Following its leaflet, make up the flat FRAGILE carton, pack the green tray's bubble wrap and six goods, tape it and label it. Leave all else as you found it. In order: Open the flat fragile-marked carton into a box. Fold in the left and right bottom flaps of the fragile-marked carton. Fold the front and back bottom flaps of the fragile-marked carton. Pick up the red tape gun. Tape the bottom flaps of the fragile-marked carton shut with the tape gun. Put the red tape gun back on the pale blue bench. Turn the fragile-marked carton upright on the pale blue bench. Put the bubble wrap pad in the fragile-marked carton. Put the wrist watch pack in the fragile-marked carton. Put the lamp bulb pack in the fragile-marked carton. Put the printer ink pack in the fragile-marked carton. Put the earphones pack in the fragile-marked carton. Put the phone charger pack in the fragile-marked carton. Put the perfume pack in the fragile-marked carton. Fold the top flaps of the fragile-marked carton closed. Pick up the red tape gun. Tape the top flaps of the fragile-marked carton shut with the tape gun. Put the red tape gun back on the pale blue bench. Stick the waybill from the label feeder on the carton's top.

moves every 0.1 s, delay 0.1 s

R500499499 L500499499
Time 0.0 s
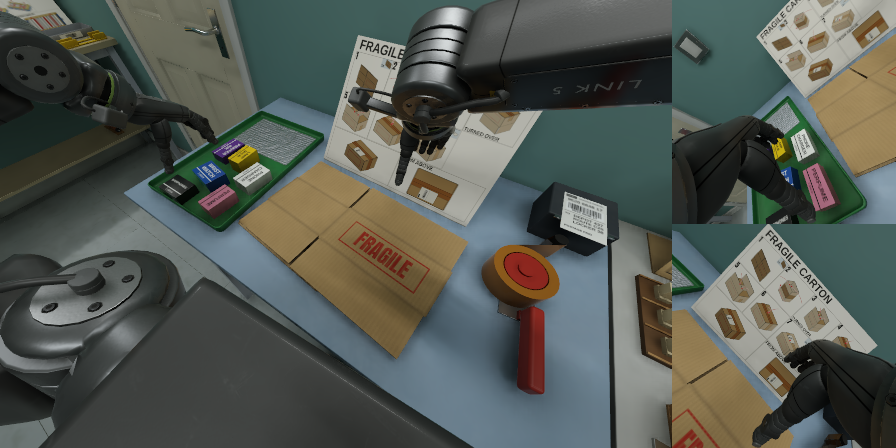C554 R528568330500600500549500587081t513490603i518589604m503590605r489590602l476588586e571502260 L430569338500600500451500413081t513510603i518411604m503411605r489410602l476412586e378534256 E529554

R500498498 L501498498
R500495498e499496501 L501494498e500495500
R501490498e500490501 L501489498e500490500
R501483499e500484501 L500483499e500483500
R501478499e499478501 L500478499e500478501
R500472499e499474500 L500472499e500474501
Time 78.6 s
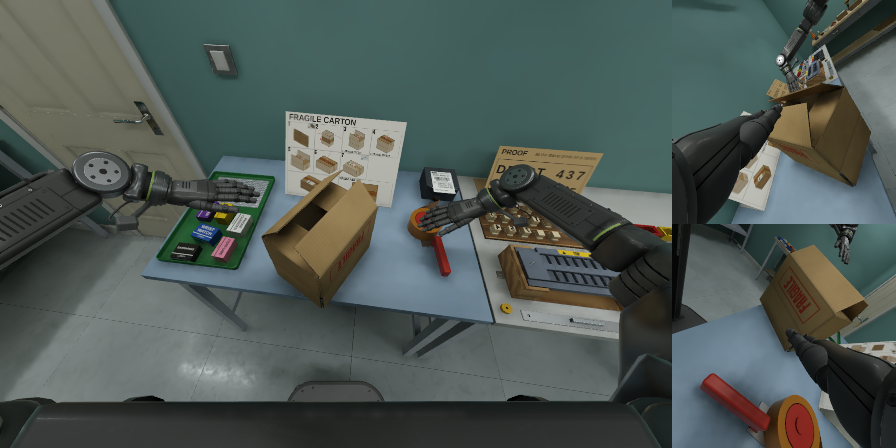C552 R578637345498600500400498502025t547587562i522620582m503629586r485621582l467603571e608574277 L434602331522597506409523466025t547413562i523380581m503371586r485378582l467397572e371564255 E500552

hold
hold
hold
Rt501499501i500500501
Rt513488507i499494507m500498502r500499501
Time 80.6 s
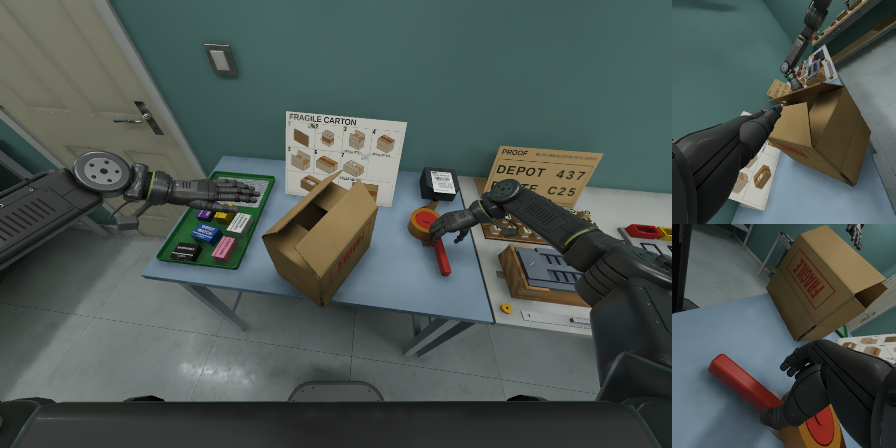C552 R580650347500600500400500502052t513507605i517572606m504571605r490572602l476577591e602580280 L434602331522597506409523466025t547413562i523380581m503371586r485378582l467397572e371564255 E500552

R500500498t500507500i500497500r500497500
Rt500499500i500499500m500499500r500499500
R500506499t500503500i500498500m500498500r500499500
R500523500500501500500t500499500i500499500m499500500
R500537499m499500500
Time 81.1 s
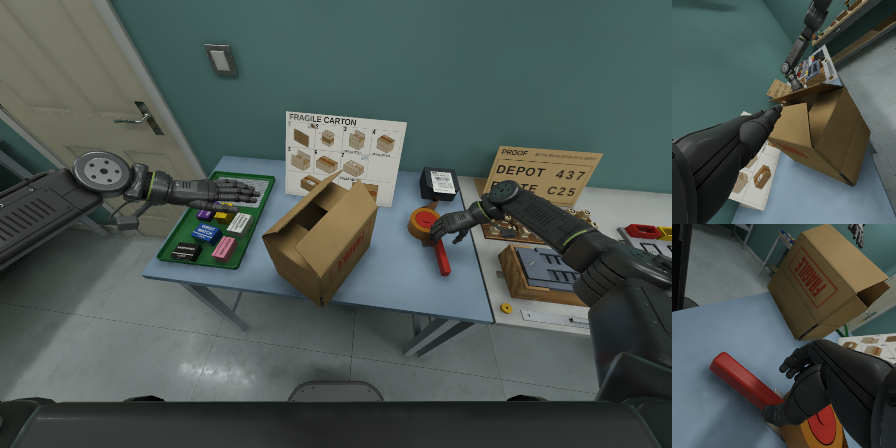C552 R580651347500600500400500502045t513511605i517568606m504568605r490570602l477571592e602581280 L434602331522597506409523466025t547413562i523380581m503371586r485378582l467397572e371564255 E500552

R500540499m500501500
R500535499
R500528498
R500521498501500499500t500504500i500496500m500495500r500496500l500495500
R500513498i500495500r500495500l500494500
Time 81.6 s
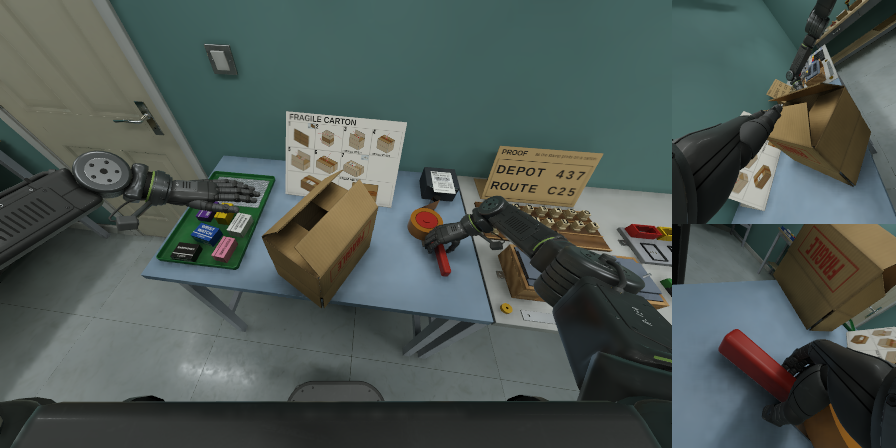C552 R580664347499600500400499503046t513510605i517568606m503569605r490570602l477571592e593588284 L434602331522597506409523466025t547413562i523380581m503371586r485378582l467397572e371564255 E500552

Rt500504500i500495500m500495500r500495500l500494500
Rt500504500i500494500m500495500r500495500l500494500
Rt500505500i500494500m500495500r500495500l500494500
Rt500505500i500494500m500495500r500494500l500494500
Rt500505500i500493500m500495500r500494500l500495500
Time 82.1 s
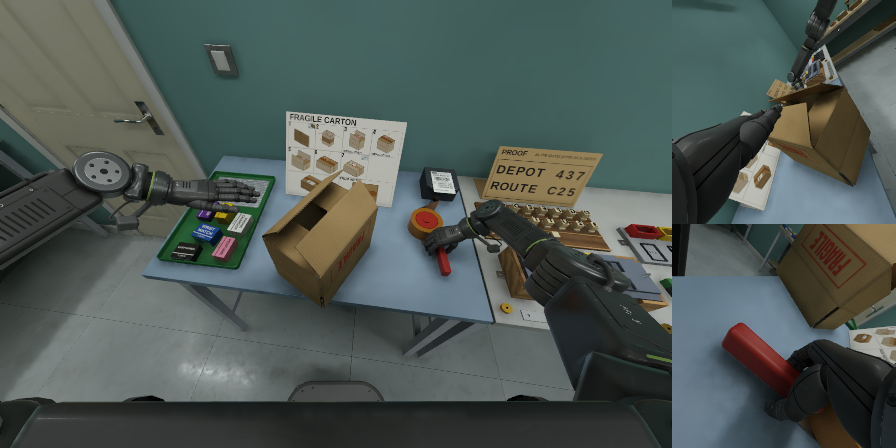C552 R580667347500600500400500503031t513517605i517561606m503560605r490561602l476560592e591589285 L434602331522597506409523466025t547413562i523380581m503371586r485378582l467397572e371564256 E500552

Rt500506499i500493499m500495500r500494500l500495500
Rt500506499i500492499m500495500r500494500l500495500
Rt500505500i500493500m500495500r500494500l501495500
Rm500495500r500494500l501495500
Rt500499500i500493500m500495500r500499499l501500500
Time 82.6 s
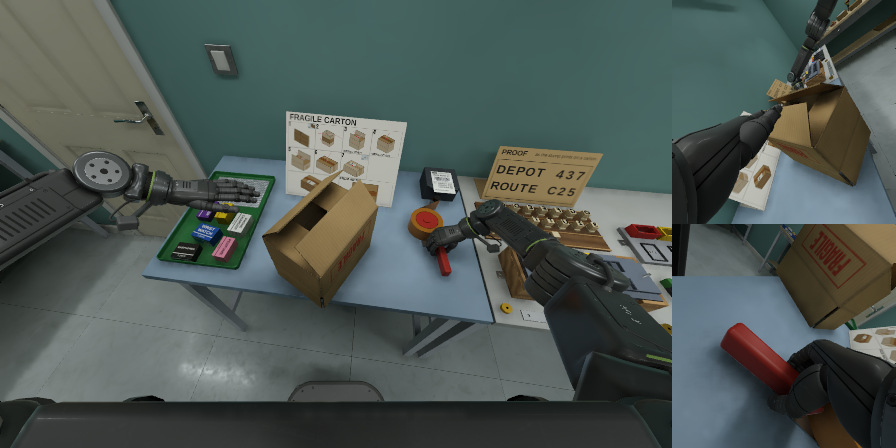C552 R580667347500600500400500503018t513523605i517554606m503553605r490553603l476554592e590589285 L434602331522597506409523466025t547413562i523380581m503371586r485378582l467397572e371564256 E500552

Ri500492499m500494500l500501500
Ri500491499m500499499r500501499
Rt500508498i500495498m500498499r500499500l500499500
Rt502527491i499487494m500495497r500498499
Rt505540480i499479489m501490495r500495498l500498499
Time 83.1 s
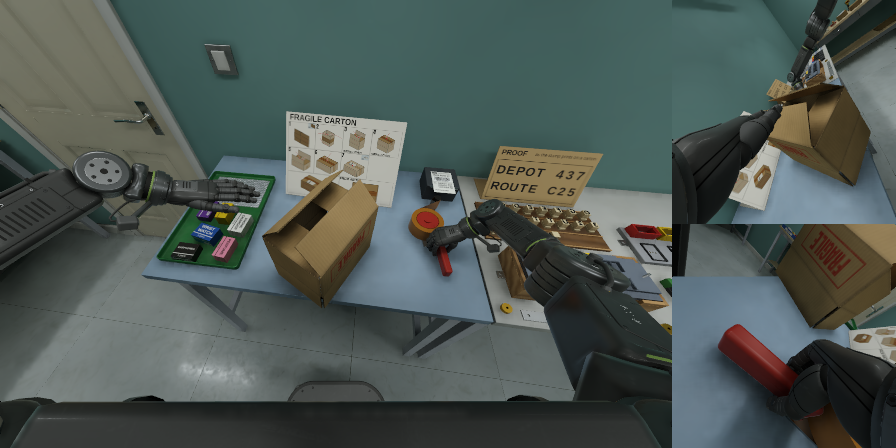C552 R580667347500600500400500503016t513521605i518548607m503549605r490552602l477553592e591589285 L434602331522597506409523466025t547413562i523380581m503371586r485378582l467397572e371564256 E500552

Rt506543475i498475487m501488494r500494498l500497499
R501497499t505539477i499475487
R501487499t504533480i499475487m500494497r501495498l501495499
R500473499e522485492
R500455498t504531481m500497498l502495499e532476488
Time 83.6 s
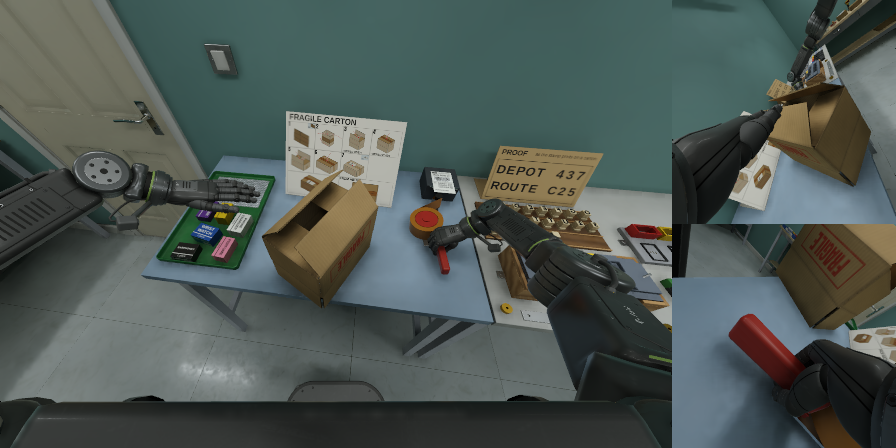C552 R580666347500600500400500503000t514533602i517546604m504541602r490548601l476553591e591589284 L434602331522597506409523466025t547413562i523380581m503371586r485378582l467397572e371564255 E500552

R499439498e535469485
R499427498e534465485
R499418498t504529483i498479488m500498500r499496499l502494499
R500415498
R500423498e520467491
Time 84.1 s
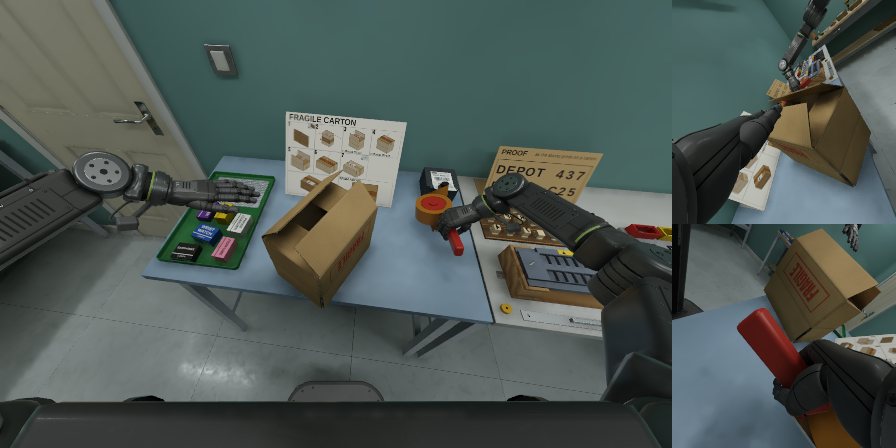C552 R580641347501600499400501503000t514534601i518544604m503541602r490547601l477552592e604577279 L434602331522597506409523466025t547413562i523380581m503371586r485378582l467397572e371564255 E500552

R500447498e512477495
R499471498e506486499
Rt503529483i498480489r500496498l503494498
hold
R500497499
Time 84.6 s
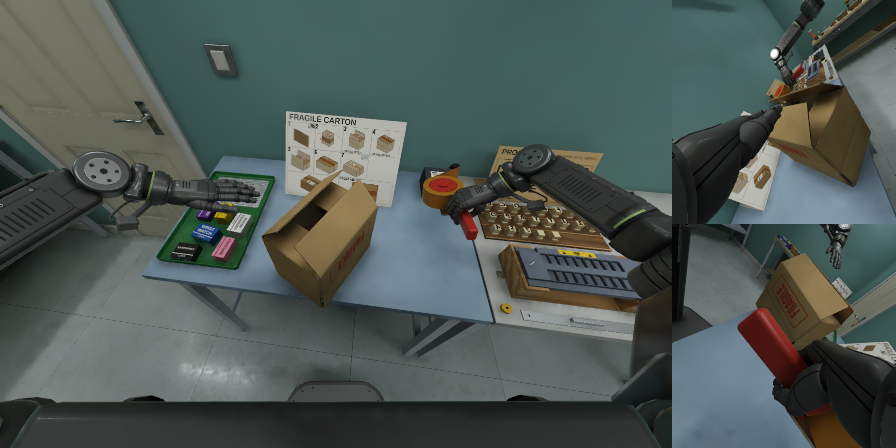C552 R580625346501600499400501503000t514534601i518544603m503540602r490547601l477551592e610568276 L434602331522597506409523466025t547413562i523380581m503371586r485378582l467397572e371564255 E500552

R500498499
R495489501503504503500 L510499501500502499500
R482468507504514508500t503528484m500499500 L535499508501508496500
R470446513506525513500 L561498515501514493500
R463432516507531517500 L578497520501518492500
R459425517507534519500 L586497522502519491500e548530565
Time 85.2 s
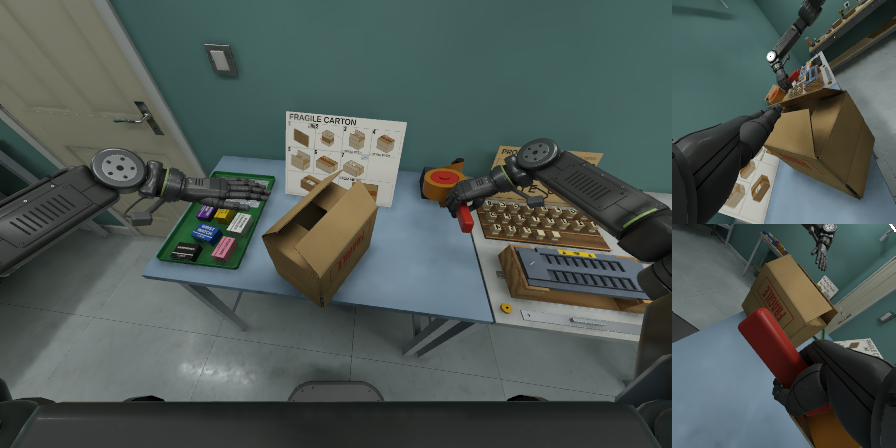C552 R575618349495600502401495515000t514534601i518544603m503541603r490547600l477551592e611567275 L443602333526597505408526472025t547413562i523380581m503371586r485378582l467397572e374569262 E500552

R458422517508535520500 L589497522502520491500e556527564
R456421516508536520500 L589496522502520490500e563522562
R456421516508536520500 L589496522502520490500e571518559
R457422514507536520500t502528485i498480490r500496498 L589496522503520490500e579513555
R463423511505538520500 L589497522503520490500e587507550
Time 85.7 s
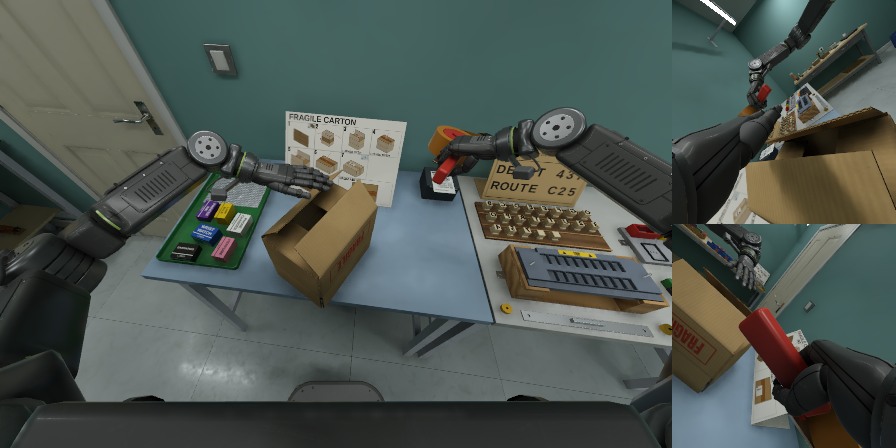C552 R558589357475595518424470557000t514534601i518544603m503541603r490546600l477550591e616560269 L478601342538592497407538498025t547413562i523380581m503371586r485378582l467397572e396579286 E500552

R468425509503538522500 L579497519502518491500e583501540
R475432510503537526500 L554497512502512494500
R479441515503534530500 L528498504
R479452522505530535500 L509499500
R478461528507526539500t500528485i498479488m501500500l503495498
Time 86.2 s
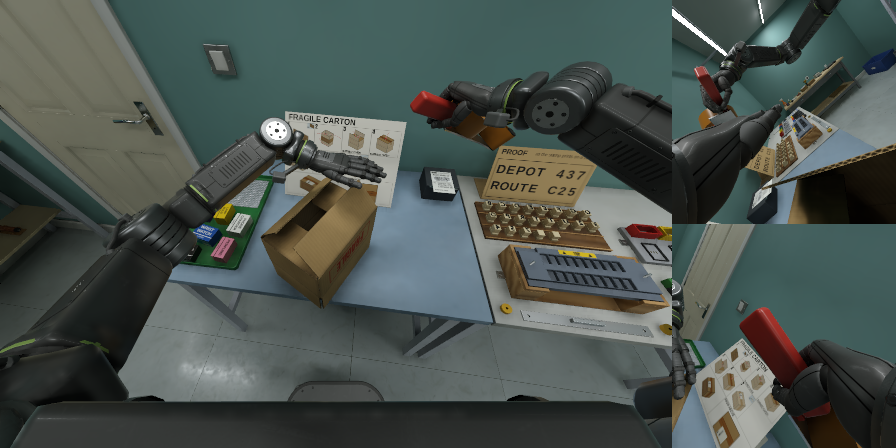C552 R546562363461585536474452584000t515534601i518544604m503540603r490546600l477550591e615553270 L505600349546588490414547519025t547413562i523380581m503371586r485378582l467397572e422581300 E500552

R478467532508524541500
R479471534509524542500
R480472535509524542500t500527485i498480489m500496496r500497499e462537538
R480473535509524542500e452540541
R478473534509524542500
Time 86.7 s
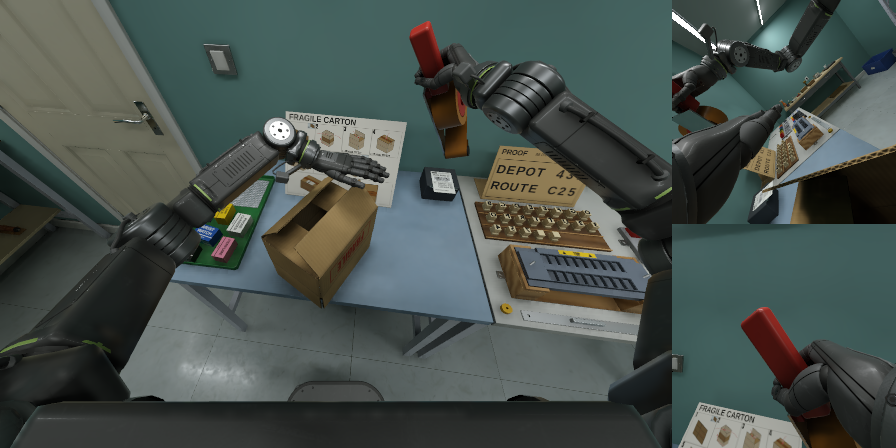C552 R538549375440556557527446580000t515533601i517544603m504540603r490545600l478549591e607563281 L506600349546588490414547519025t547413562i523380581m503371586r485378582l467397572e423581301 E500552

R480476530507522537500m500499500r500496499
R486484519505516525500
R492492509
Rt499527486i498480490m500498499r501496498
hold
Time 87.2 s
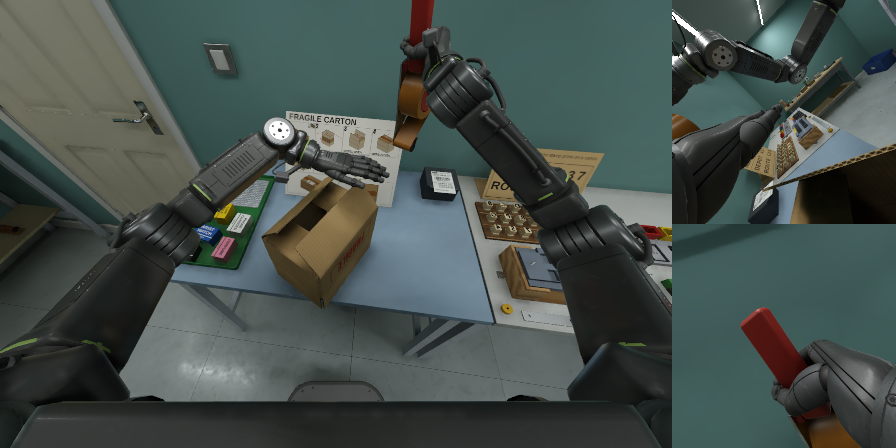C552 R531538388441519578570464562000t515533601i518544603m504539601r490544600l478548591e589574293 L506600349546588490414547519025t547413562i523380581m503371586r485378582l467397572e424580300 E500552

hold
R500499499500500500500
R499499499 B499502500
B494511499
B487523498
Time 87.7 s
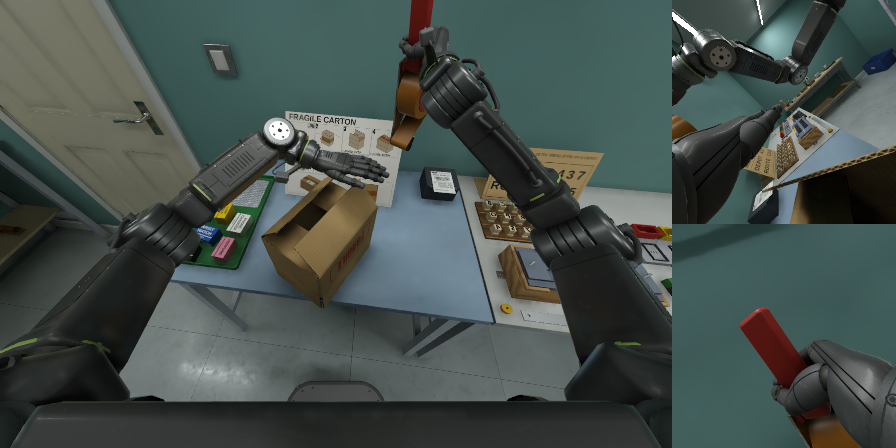C552 R531538389442518579572465560000t515533602i518544604m504539601r491544600l478548591e587575294 L506600349546588490414547519025t547413562i523380581m503371586r485378582l467397572e423581301 E500552

B480536497
B475544497
B473549497
B473548496
R503501501499500499500t498528485m500497498l501496498 B476543496
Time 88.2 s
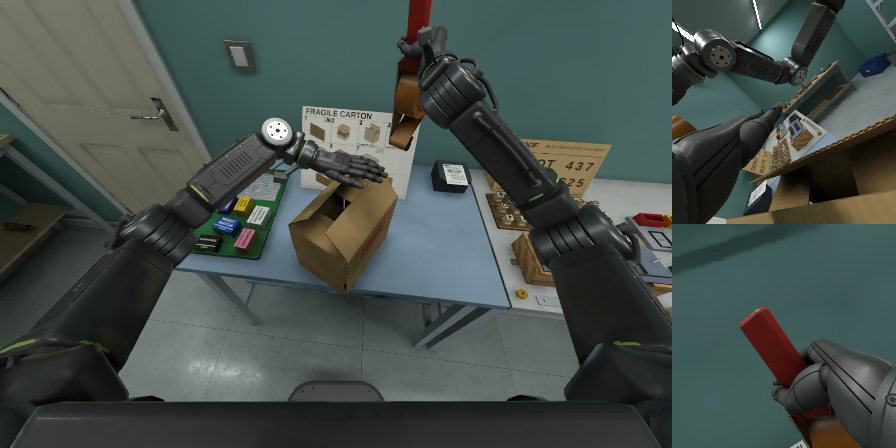C552 R530538388441518579571465561000t515533602i518544604m504539601r491544600l478548591e584575292 L505600348546588490414547519025t547413562i523380581m503371586r485378582l467397572e419581298 E500552

B482533497
B489521499
hold
hold
hold
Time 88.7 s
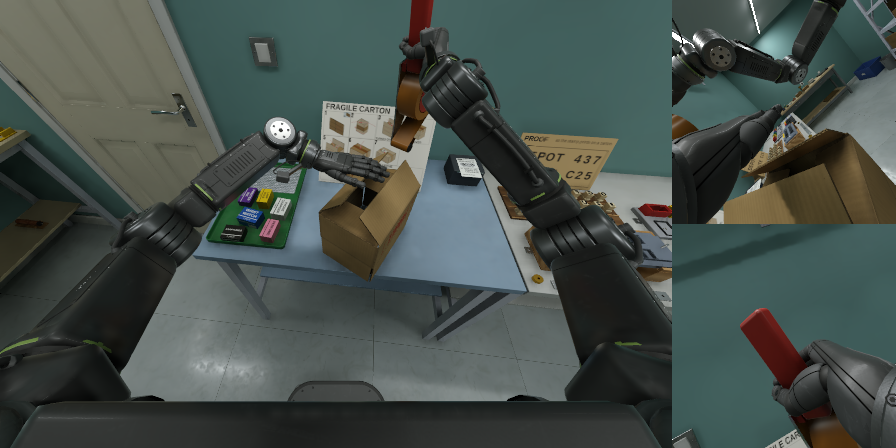C552 R532538389442519579571465561000t514533601i518544604m503538600r490543600l477548590e590575295 L507600350546588490414548519025t547413562i523380581m503371586r485378582l467397572e426581302 E500552

hold
hold
hold
hold
R500499499
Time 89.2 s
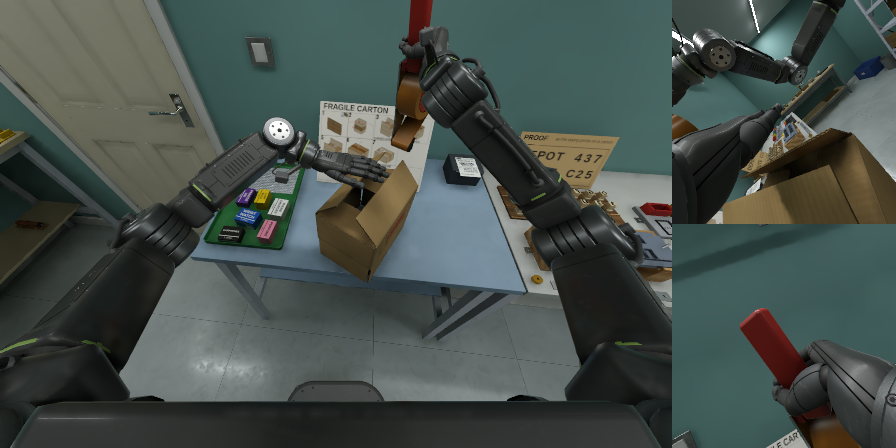C552 R531538388441518579571465561000t514533601i518544604m503538600r490543600l477548590e588575294 L506600349546588490414547519025t547413562i523380581m503371586r485378582l467397572e423581301 E500552

Rm501497498l503496499
hold
hold
hold
hold
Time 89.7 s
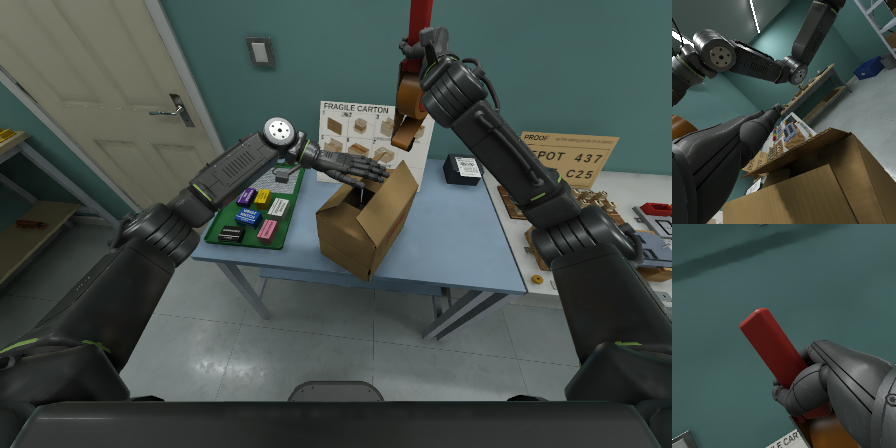C552 R531539389441518579571466561000t514533601i518544604m504538600r491543600l477548590e588575294 L506600349546588490414547519025t547413562i523380581m503371586r485378582l467397572e423581300 E500552

R501500501500499500500 L499503498
R510507519497497502500 L499522498
R519515539494494505500 L500542497500499500500
R525522552492492507500 L500551497
R526527553492491508500e491486510 L499549498
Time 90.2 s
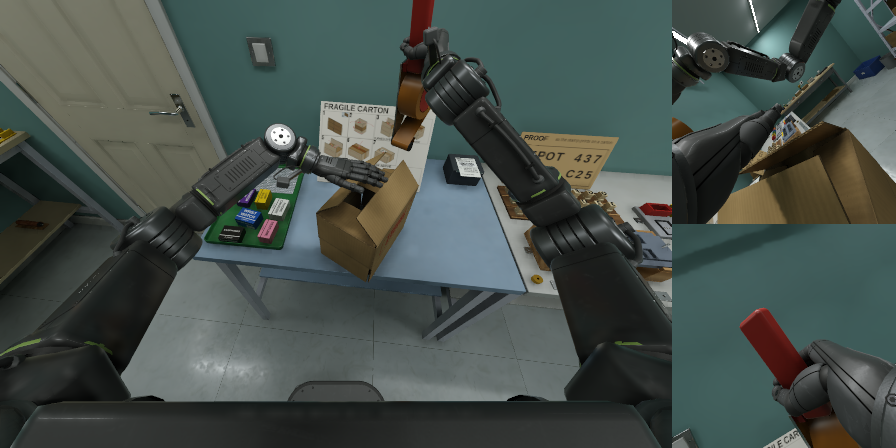C552 R533541394439519577570469564000t514533601i518544604m504538600r491543600l477548590e588574295 L506606349546588490414547519025t547413562i523380581m503371586r485378582l467397572e424583300 E500552

R520533538e492495506 L499543498
R514540521497497503500e494507501 L498539497500499501500
R506545507e493519497 L496535497501498503500t499500500
R502549501e492525495 L494533496501495508500t501501501
R500551499e491528493 L488526496502491515500t501501502
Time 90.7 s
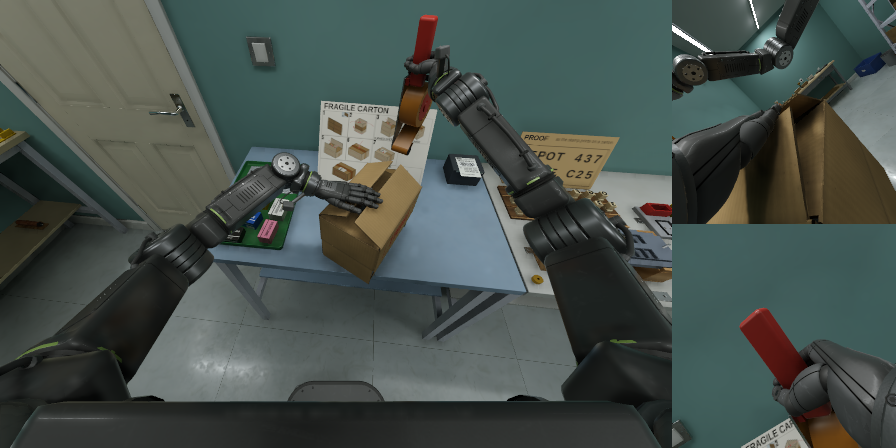C552 R541555408431520570567479571000t514533601i518544604m504538600r491543600l477548591e585575296 L506623349546588491414547517025t546412561i522379581m503371585r485376579l467397571e427590297 E500552

R500549499e490527493 L484520496503487520500t502501502
R500535498 L486512497503489517500t499501502r500503504
Lt500501501m500503503r500503504
Li500502503r500504505
Lt500500501m499504505
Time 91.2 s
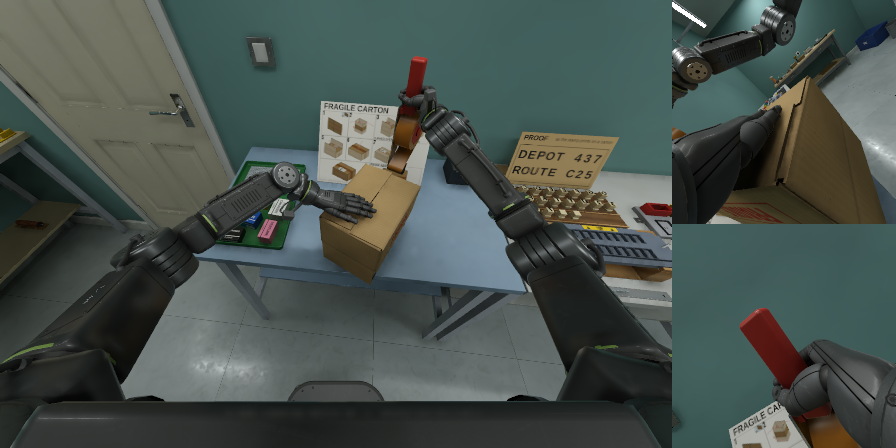C552 R541571409431520570567479571000t514533601i518544604m504538600r491543600l477548591e583584293 L501630349531595497405532508027t546413563i523378579m504369582r485376579l467396570e420589295 E500552

Lm499503504r500505506
R499499499 Li500502503m499504505l500501502
R499500498 Lt501501500m499505506
R499509494500499500500 Lt502501500m499506507r500505506
R498517489 Li500503504
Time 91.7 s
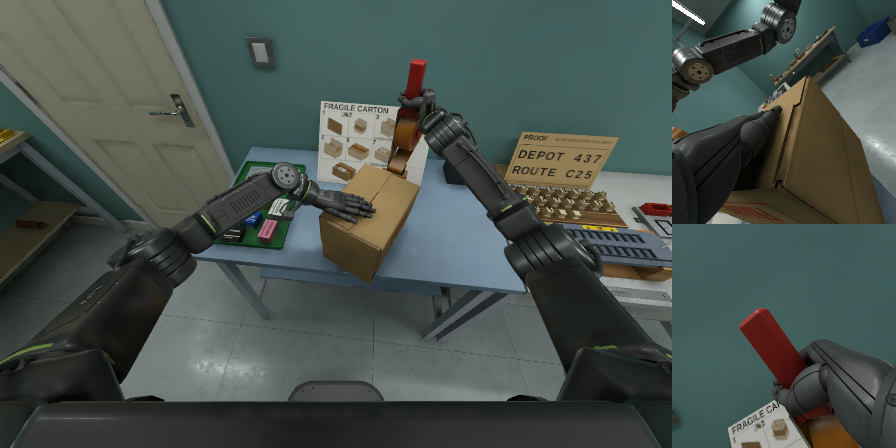C552 R541573409431520570567479571000t514533601i518544604m504538600r491543600l477548591e582585293 L501630349530595498405530507027t546413563i523377579m504368582r485376579l466396571e420589295 E500552

R496520484500498500500 Lt501500500i500504504m499507508r500506506
R494517482500499500500 Lr500505506l500501501
R492510481 Lt501500500m499508508r500506507
R491504481 Li500504504m499508509r500507507
R491500481 Li500505505r500505506l500501500
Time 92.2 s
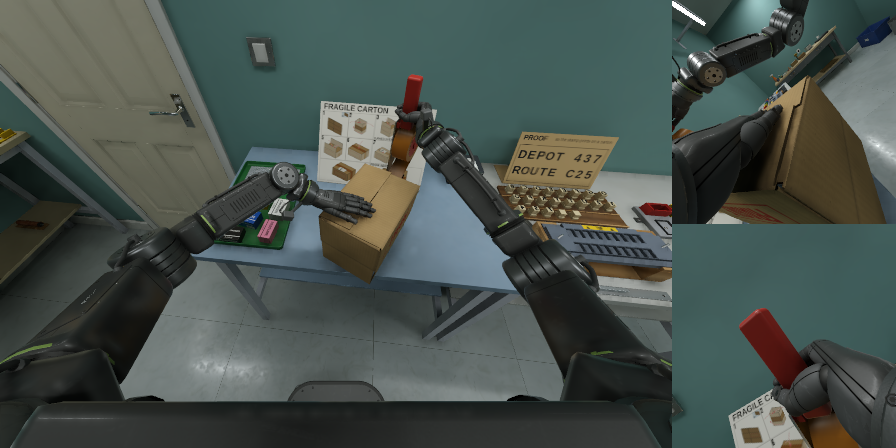C552 R539579404430519569566480572000t514533601i518544604m504538600r491543600l477548591e583591289 L501629349531595499405531507027t547413563i523379580m504369583r485377581l466397572e420589295 E500552

R492497481500500500500 Lt499499500r501506506
R492496481 Li500504504m500508509
R492496481e507502493 Lt501500500r501505505
R494497486499500500500t501527485i498482490m501496497l501494498e506500495 Lt501500500i500503504r501506506l500501501
R496497491 Lm499507508
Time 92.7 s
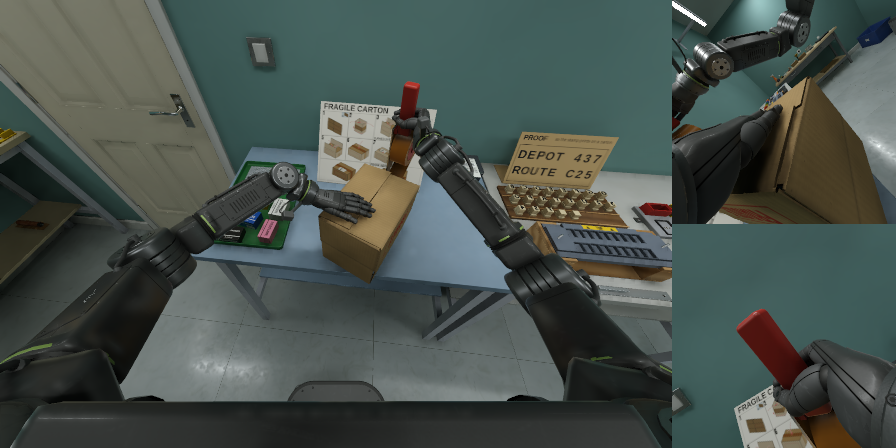C552 R536579397430519569566480572000t512533601i518543604m504538600r490545600l477551591e585595285 L501629349531595499405531507026t547413563i522380581m504370584r485378581l466397571e420589295 E500552

Rt502528486i498483492m500498499 Lt499499500
Ri498485493m498501501 Li500504505r501506506l501500501
Lm500509509
Rt503528485i498484491m499497498 Lt499500500m500509508
R499499498498500501500t504528485m500495496 Li500503503r501506507l500499500
